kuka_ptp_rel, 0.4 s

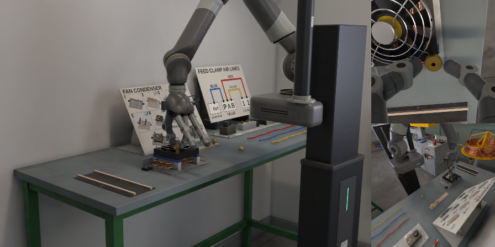R joints -40 29 21 121 -28 38 -112, 294 385 110, 0 0 -100, -100 6 0, 28, tips 0 -27 176, 30 125 157, 0 24 178, -30 125 157. Torso joints 849. Base. Camera -866 1416 466, 72 -67 -18, -68 -73 0

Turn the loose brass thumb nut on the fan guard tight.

PTP_REL {A1 7.94, A2 1.95, A3 9.33, A4 0.09, A5 -9.08, A6 1.96, A7 -37.39}
GRIP(27.5)
